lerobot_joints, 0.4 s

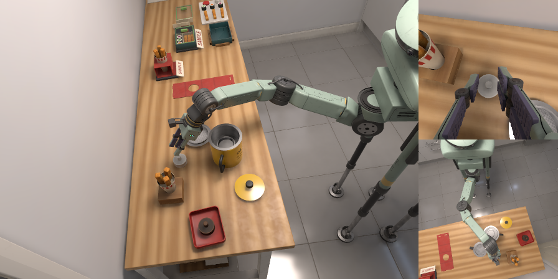R joints 16 105 -71 55 -101 81 21, 971 171 105, 54 19 -82, 32 -95 0, 31. Torso joints 522. Base. Camera 688 785 976, 14 -59 -79, -99 -8 -12
{"j1.pos": 16.5, "j2.pos": 104.7, "j3.pos": -71.5, "j4.pos": 55.1, "j5.pos": -101.0, "j6.pos": 80.7, "j7.pos": 21.1, "grip.pos": 26, "t1.pos": 521.8, "forward.pos": 0.0, "left.pos": 0.0, "turn_left.pos": 0.0}

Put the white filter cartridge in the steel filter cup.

{"j1.pos": 17.4, "j2.pos": 103.6, "j3.pos": -71.9, "j4.pos": 57.0, "j5.pos": -101.3, "j6.pos": 79.9, "j7.pos": 22.1, "grip.pos": 26, "t1.pos": 521.9, "forward.pos": -0.2, "left.pos": 0.0, "turn_left.pos": 0.0}
